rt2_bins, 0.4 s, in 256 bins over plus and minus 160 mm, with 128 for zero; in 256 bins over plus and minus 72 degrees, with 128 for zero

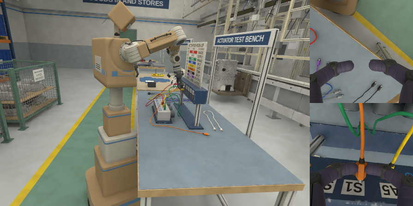R 466 -191 245, 25 -11 -96, 34 94 -2, 9, tips 0 -13 130, 0 12 130. L 302 361 240, 0 -1 -100, -29 96 -1, 22, tips 0 19 130, 0 -19 131. Base. Camera -374 -1224 550, 48 82 -32, 87 -49 5

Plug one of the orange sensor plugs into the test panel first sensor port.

0 132 126 120 128 127 128 255 128 128 128 128 128 128 128 128 128 128 128 128 211 128 128 128 128 128 128 128 128 128
